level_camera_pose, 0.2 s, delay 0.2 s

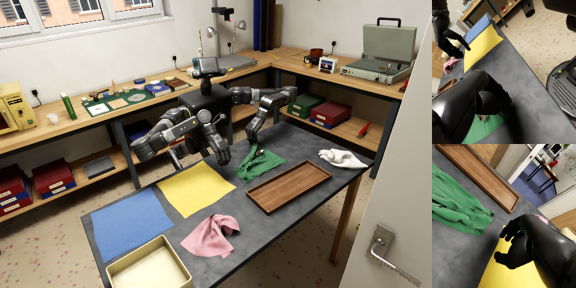R -23 734 997, 0 100 0, 62 0 -78, 31, tips 15 24 125, 21 70 125, 4 70 125, -13 71 122, -28 73 109. L 141 780 1234, 0 100 0, 80 0 59, 0, tips 12 -51 121, 21 -44 124, 1 -52 126, -12 -47 122, -28 -49 110. Base. Camera 823, -4 54 84, 100 8 0
R494684499500600500562500422031t500500500i500500500m500500500r500500500l500500500 L535695558500600500580500559000t500500500i500500500m500500500r500500500l500500500 B500500500

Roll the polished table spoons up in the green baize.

R494683499500600500559500419031t500501500i500499500r500499500 L535696559499600500580500559000t507475486i497516492m503512494l500499499
